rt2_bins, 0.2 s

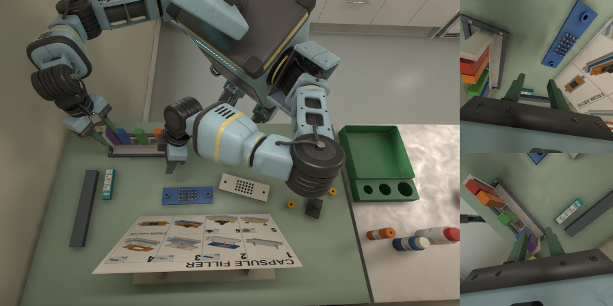R 552 -77 146, -3 23 -97, 96 27 3, 36. L 481 108 126, 38 -8 -92, 55 82 16, 46. Base. Camera 576 396 799, -33 -24 -91, -68 73 6

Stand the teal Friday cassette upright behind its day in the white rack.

0 149 138 122 132 124 77 154 128 128 128 128 128 128 148 128 128 128
